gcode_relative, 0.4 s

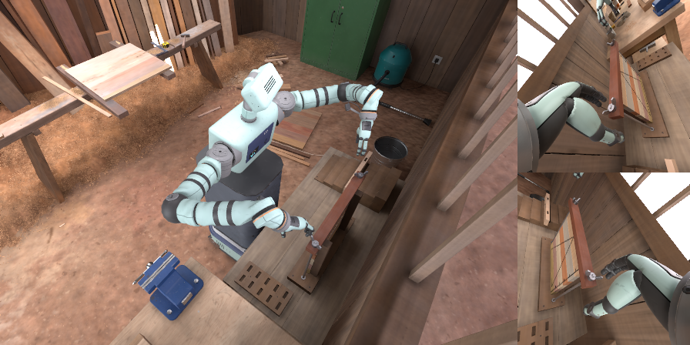R 489 -321 455, 4 4 -100, 72 69 5, 61, tips 12 2 104, 18 76 106, 4 77 105. L 491 166 454, 3 -4 -100, -50 86 -5, 62, tips 13 -2 104, 18 -77 106, 3 -77 105. Base. Camera 649 -737 1286, -38 51 -77, 80 60 0

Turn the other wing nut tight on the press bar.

T1 G91 G1 X-0.3 Y0.0 Z0.1 A0.0 B0.0 C0.0 S61.5
T2 G91 G1 X4.7 Y-1.6 Z-1.8 A0.0 B0.1 C7.5 S62.6
